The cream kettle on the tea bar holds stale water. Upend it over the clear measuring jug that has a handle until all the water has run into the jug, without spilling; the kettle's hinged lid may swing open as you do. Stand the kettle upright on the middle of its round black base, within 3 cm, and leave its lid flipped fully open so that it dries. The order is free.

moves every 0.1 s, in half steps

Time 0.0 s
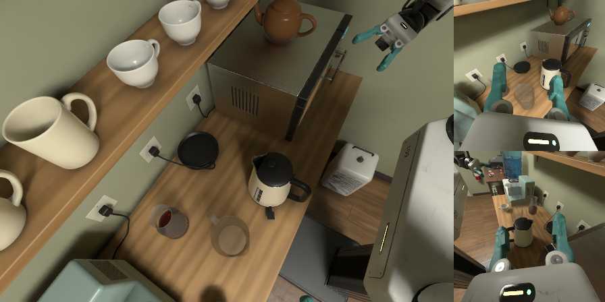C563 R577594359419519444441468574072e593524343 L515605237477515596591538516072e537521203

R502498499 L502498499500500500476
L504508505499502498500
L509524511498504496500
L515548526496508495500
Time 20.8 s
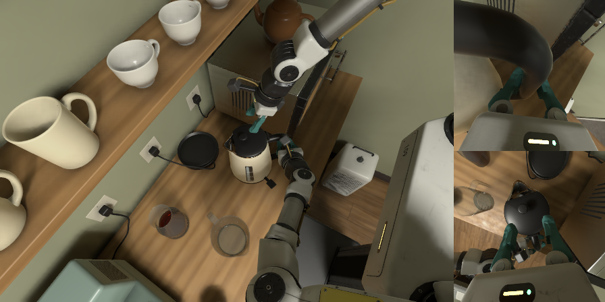C563 R509628338468595496489500599042e584525336 L538668345493543590599496510014e515609234

R497494497 L504496505e495486526
Le497490514
hold
L498496496499500507500
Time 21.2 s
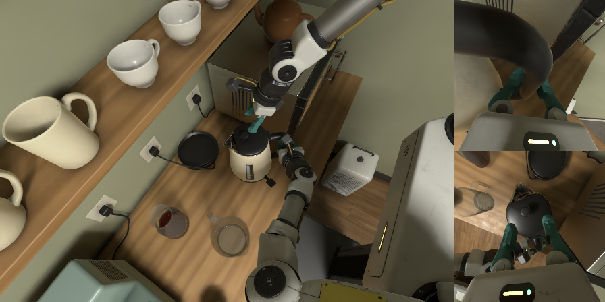C563 R508627338467594496489500599042e583525335 L539668346493542590599497510014e515607237

hold
L501494497
hold
R506496498
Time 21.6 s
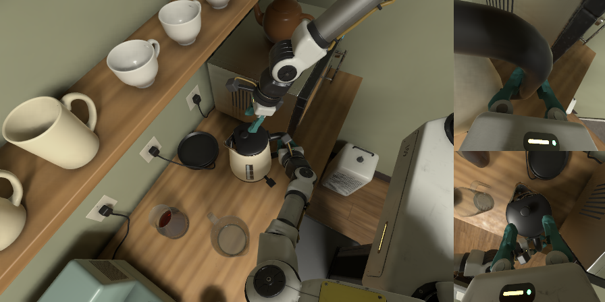C563 R508628338467594496489500599042e583525335 L539668346493543590599497510014e515607237

hold
R503496497
R503496497
hold
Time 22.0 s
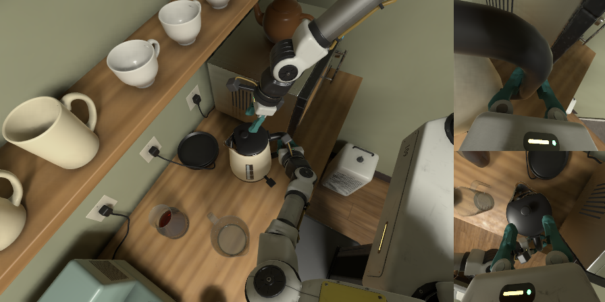C563 R509627338467594496489500599042e583524335 L539668346493543590599497510014e515607237

hold
R498508496501500497500
R493522494500500496500
R488534492500500494500e462526492
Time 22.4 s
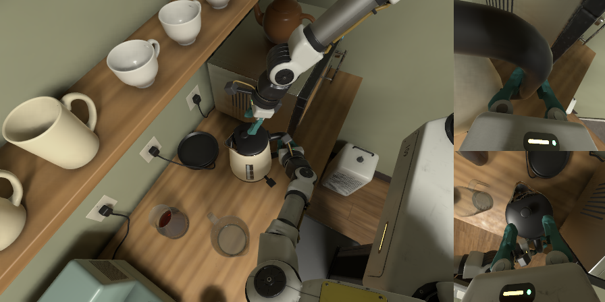C563 R508629337469595497489500599042e581526335 L539668346493543590599497510014e515607237

R483542490501498491500e455532486 L501496497499500509500
R483542490e457534485 L501496497497500510500
R485538491501500497500e464530486 L501496497497500510500
R491532493e470524491
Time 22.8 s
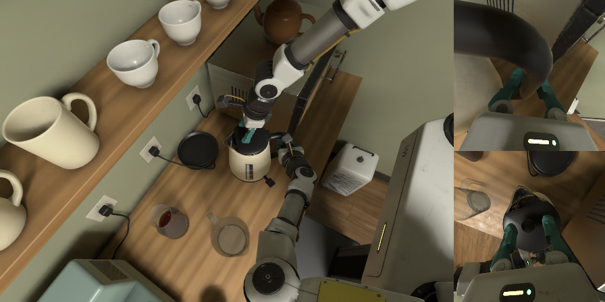C563 R503639336474596496489501599042e573532332 L539668346491543590600500510014e514607238

R496526495e478520494
R498516496e485514495
R499508498e490510496
hold
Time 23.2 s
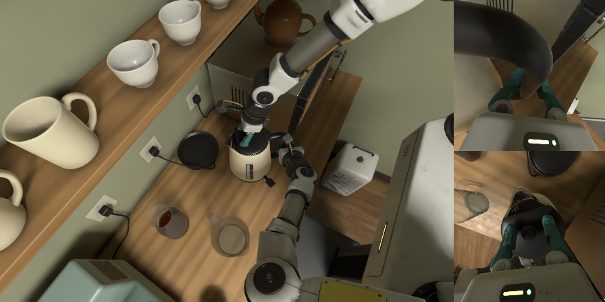C563 R502643336473596497489501599042e570535331 L539668346492543590600499510014e514607238

hold
hold
R504498498500500500460
R504498498500500500460
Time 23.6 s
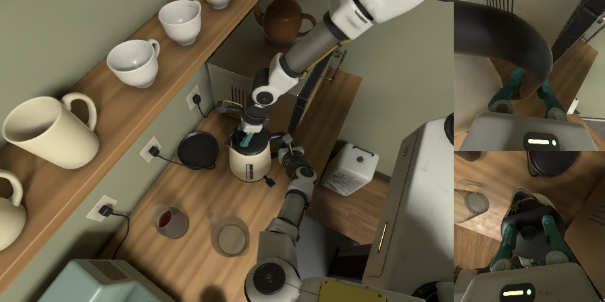C563 R502643336473596497489500599042e570535331 L539668346492543590600499510014e514607238

R503498497500500500460
hold
R503498497500500500464
hold
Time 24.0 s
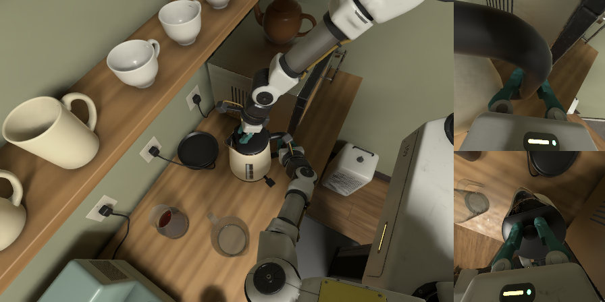C563 R502643335473596496489501599017e570535331 L539668346491543590600499510014e514607238

hold
hold
hold
hold
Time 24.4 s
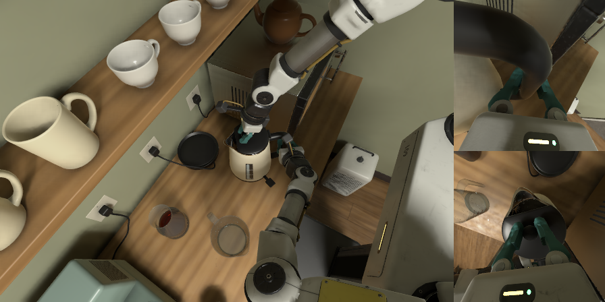C563 R502643335473596496489501599017e570535331 L539668346491543590600499510014e514607238

R504494498
R504488500
R506482500e503490492
R508476499e506486489
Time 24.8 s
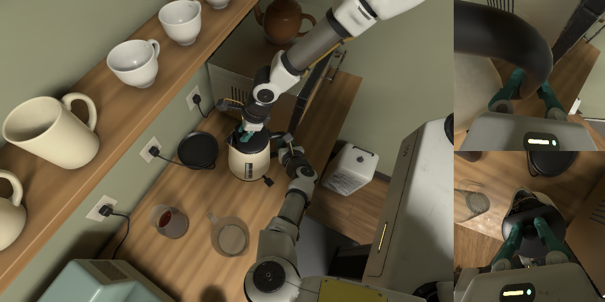C563 R503641336473596496489501599017e570534330 L538668346490543590599502510014e514606238

R507472497e508484488
R506468500e509484490
R504464500e511482489
R504464500e511482489
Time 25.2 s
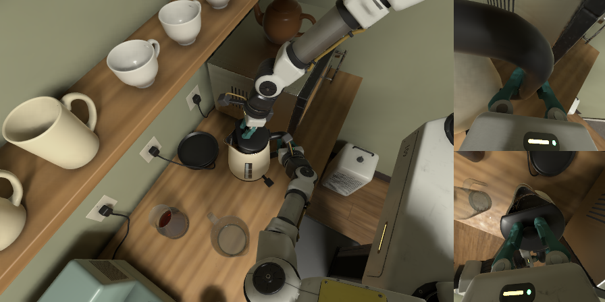C563 R505636336473596496489501599018e572530328 L538668346491543590599500510014e514606238

R504472498e505488487
R501476497e504490488
hold
hold
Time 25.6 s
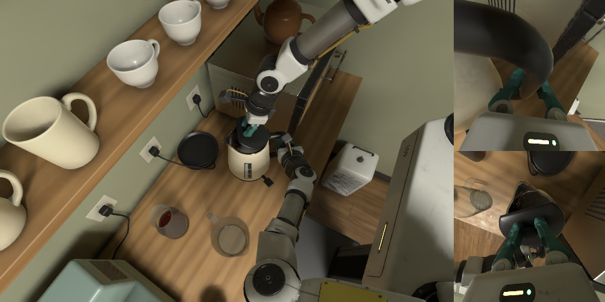C563 R505634336474596496489501599018e574528327 L538668346491543590599500510013e514606238

L509502496498502505500
R497488499
hold
R499486498502498504500
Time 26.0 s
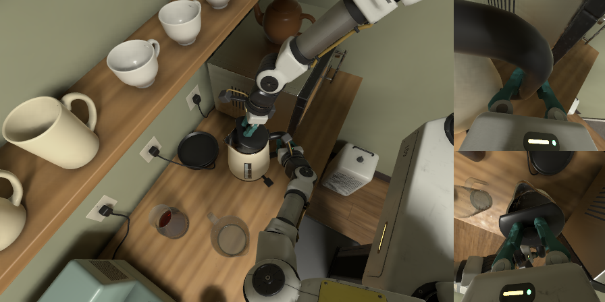C563 R505634336473596496489501599018e574528327 L538668346491543590600500510013e514606238

R504482498500498511500
R513478499499498520500
R524476501498498527500
R534478504498500531500
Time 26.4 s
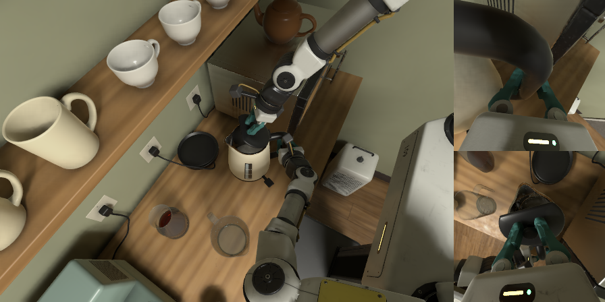C563 R508631336458590494489501599018e580525331 L538668346491543590600501510013e514606238

R539480506498500533500
R541484505498498531500
R541488505497498529500
R540490503497498529500
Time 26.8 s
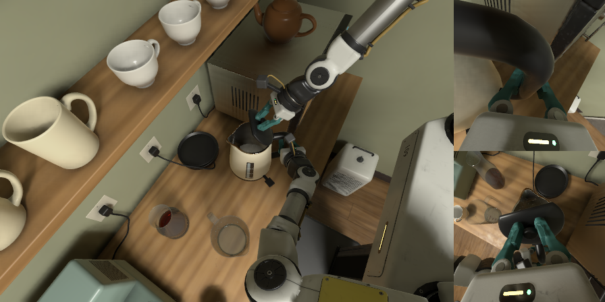C563 R515628337436576493489501599018e595526346 L540669346491544589600502509013e514606239

R542494502498498531500
R541496500496498528500
R538500502496500523500
R530504501498500516500 L490488496
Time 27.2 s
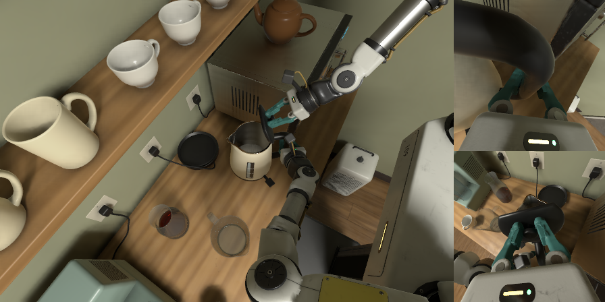C563 R521626338419558491489500599018e612537361 L540669346492544589600501508013e514606239

R523506499499500507500
R516508498
R512508497501500493500
R511506495501500493523
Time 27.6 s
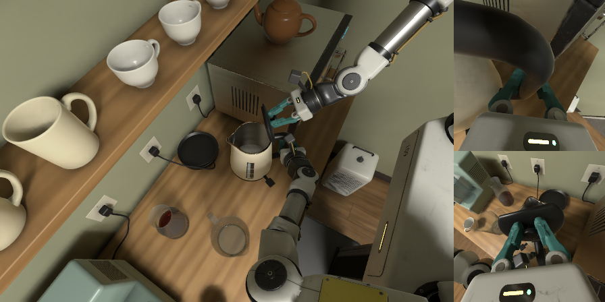C563 R522626338417554490488500599018e617542365 L540669346492544590600500508013e515607239

hold
hold
hold
hold
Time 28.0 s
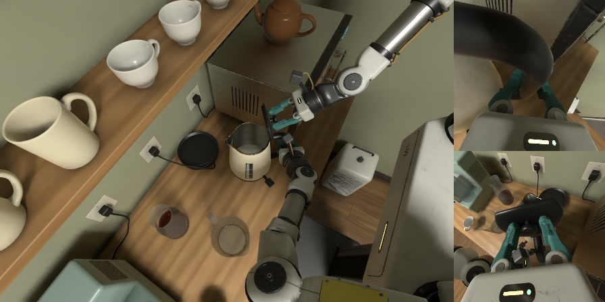C563 R523627338417556490489501599041e617542365 L539669346492543590600500509013e514607238

hold
hold
hold
hold
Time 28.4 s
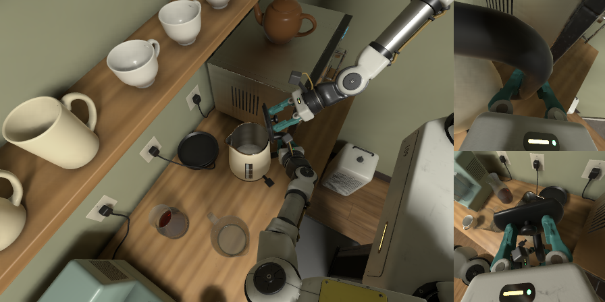C563 R523627338418557490489500599041e616541364 L539668346492543590600500509013e514606238

hold
R507494497 L496492500
R514488498e510486492 L486490503
R522478500e521478487 L474486511499498507500
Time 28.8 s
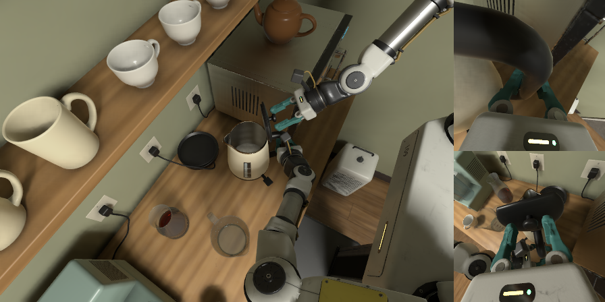C563 R525626338418557490489500599041e617540363 L537668347492543590600499509013e514606238

R528472499e533478486 L463482515499496509500
R530470499 L449474523499494509500
R528472499 L438470527499494509500
R520480501 L427468534498492512500
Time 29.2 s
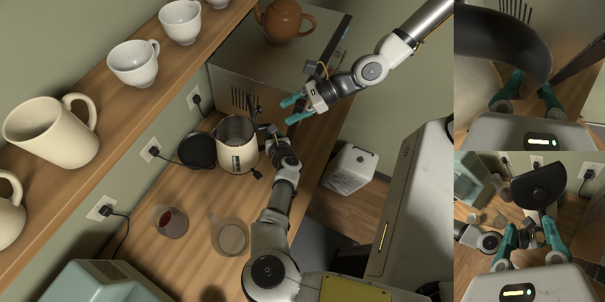C563 R531620339418557491489500599041e625535360 L525664353488543589599501513013e513602241

R513486499 L422466536498490512500
L424466537498490512500
L423466538498490512500
L424466537498490512500
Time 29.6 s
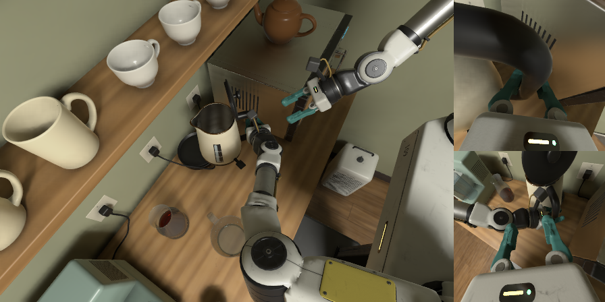C563 R531619339418557490489500599041e628534359 L509658362481543588598504519013e512597247

L424464535498490512500
L424464535498488512500
L424466535498488512500
L429470533496490512500
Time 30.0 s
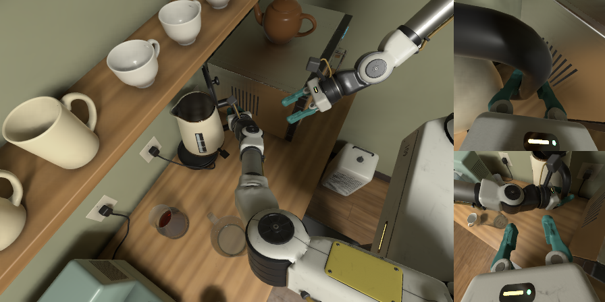C563 R531619339418557490489500599041e628534359 L494652371474543587597506525013e514593255

L438474527496490512500
L450476520498492512500
L460480514497494510500
L474484506
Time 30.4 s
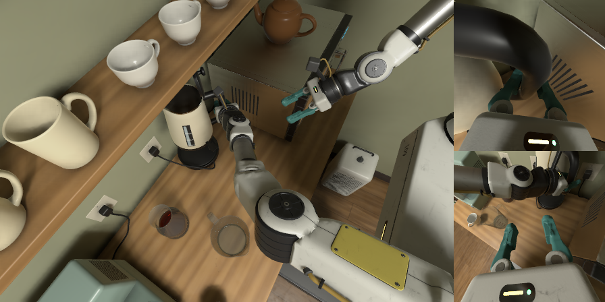C563 R531619339418557490489500599041e628534359 L484649376470543585595508529013e518592263

L484486502497496510500
hold
hold
hold
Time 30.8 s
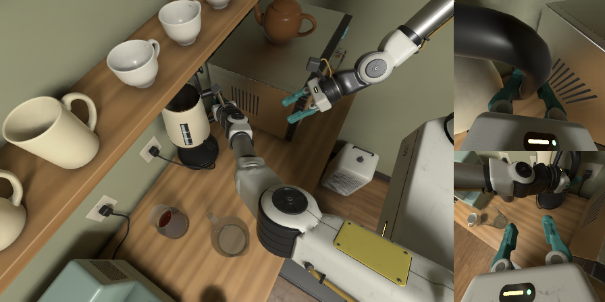C563 R532619339418557490489500599041e628534359 L482649377468542585595510531013e519591265

hold
hold
R502496495 L500496494496500506500
hold
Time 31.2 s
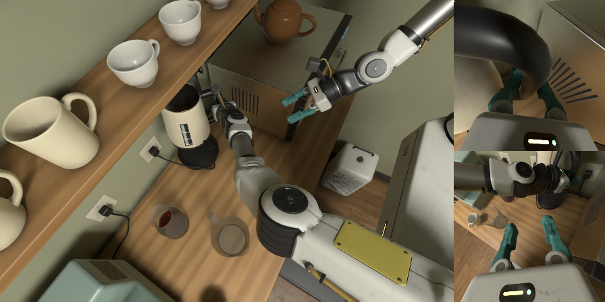C563 R531619339418557490489500599041e628534359 L482649376468543584595510530013e519591265

L501494493
hold
R500498496
hold
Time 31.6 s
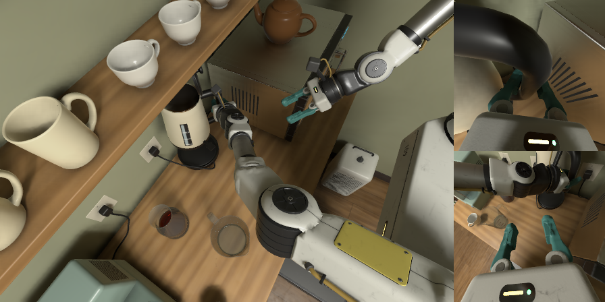C563 R531619339418557490489500599041e628534359 L482649376468543584595510530013e518590265

hold
R503506497e497508499 L502502495e502504504
R502518495e497522499 L502516495e502518504
R502534495e498538501 L502532495e502534504
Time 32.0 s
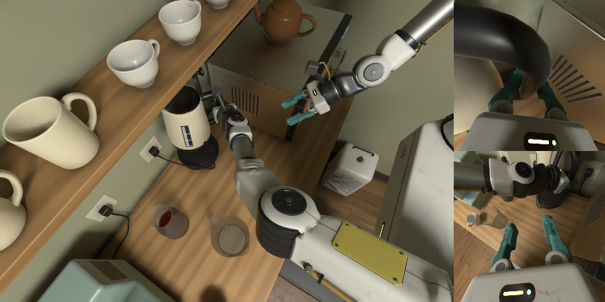C563 R531622339418557490489500599041e627536359 L482652376468543584595511530013e518593265

R503546497e495548504 L500542496e504544505
R501552497e492552507 L500548496e507550506
R500550496e492552507 L500548496e507550506
R502542495e496544502 L500538496e502540506
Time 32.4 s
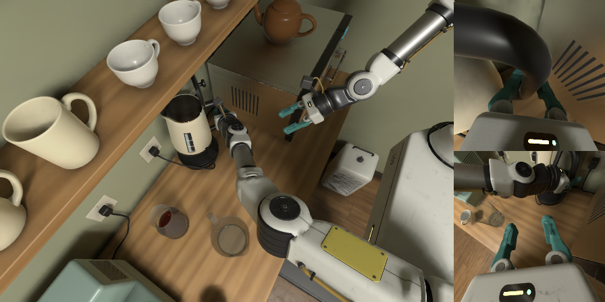C563 R531633339418557490489501599041e627546360 L482663376468543584595510530013e519604265

R503540497e498542501 L502536495e500536504
R503538497e498544501 L502536495e502538504
R503540497e498544501 L502536495e502540504
R502540495e498544501 L500538496e502538504
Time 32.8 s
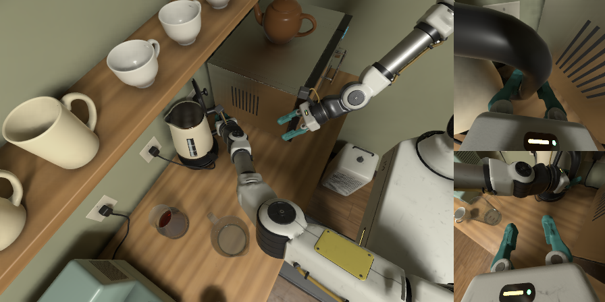C563 R532642339418557490489500599041e627555360 L482672376468543584595510530013e519613265

R500536496e499542498 L500532496e499532503
R501522497e504530494 L500520496e496520502
Re502512495 Le500508504
hold
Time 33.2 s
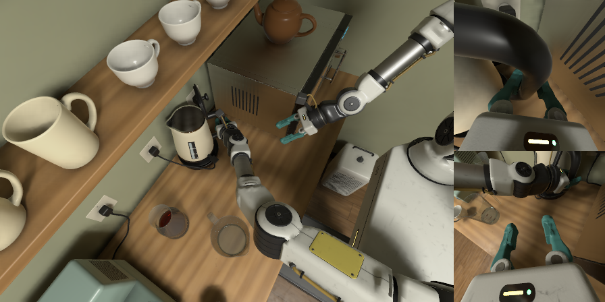C563 R531646339418557490489500599041e628561358 L482676376468543584595510531013e518618264

R502498495
hold
hold
L500500496499500503500
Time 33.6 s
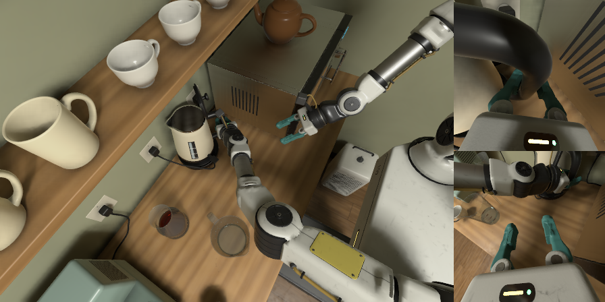C563 R531646339418557490489500599041e627561359 L482676376468543584595510530013e519618264

L500504496498500501500
L498512494498500496500
L496514495500500496500
L496516495499498498500
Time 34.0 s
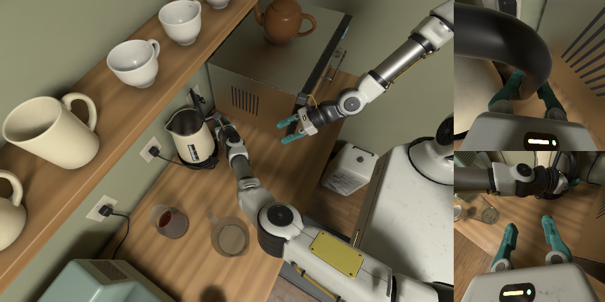C563 R531646339418557490489500599041e627561359 L481680376472544585595503530013e520622265

L500516496498498501500
L502512495498498501500
L501506493500500500500
hold
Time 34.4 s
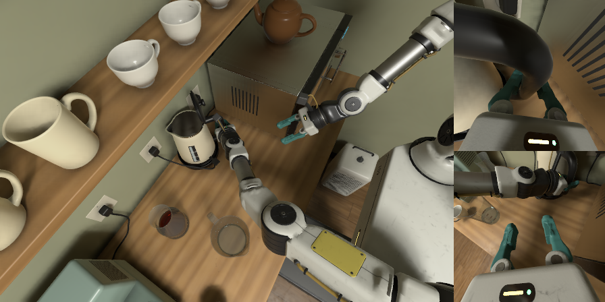C563 R532646339418557490489500599041e627561359 L481681376472544585595502530013e522624266

hold
hold
L498496496498500505500
hold
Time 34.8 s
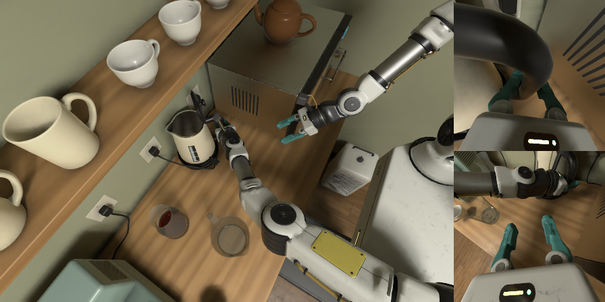C563 R531647339418557490489500599041e627561359 L481681376472544585595503530013e522624266

hold
hold
hold
L502492495498500505500
